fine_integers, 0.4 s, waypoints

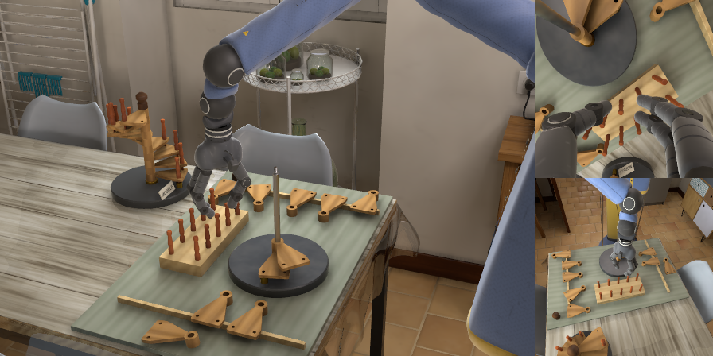R 841 3 901, 7 -1 -100, 46 89 2, 38, tips 0 -31 177, 15 30 178, -15 29 178. Base. Camera -166 1087 1735, 55 -69 -46, -79 -61 -3
84145,317,90115,7203,29853,56,3818,0,-3125,17658,1517,2981,17785,-1517,2904,17798,0,0,0

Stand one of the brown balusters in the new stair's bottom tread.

90987,-12414,88370,5537,30872,-71,3829,0,-3079,17647,1517,3004,17778,-1517,2914,17793,1,3,2
